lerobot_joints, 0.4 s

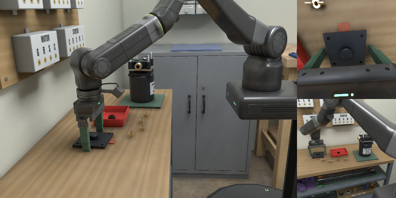R joints -37 69 47 0 64 43, 649 364 12, 0 0 -100, 10 100 0, 110. Torso joints 459. Camera 439 1136 370, 6 -95 -30, -100 -5 -3
{"j1.pos": -37.1, "j2.pos": 69.2, "j3.pos": 46.6, "j4.pos": 0.0, "j5.pos": 64.2, "j6.pos": 42.8, "grip.pos": 100, "t1.pos": 458.6}

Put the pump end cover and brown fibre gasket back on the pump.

{"j1.pos": -37.0, "j2.pos": 69.2, "j3.pos": 46.7, "j4.pos": 0.0, "j5.pos": 64.1, "j6.pos": 43.2, "grip.pos": 76, "t1.pos": 458.4}
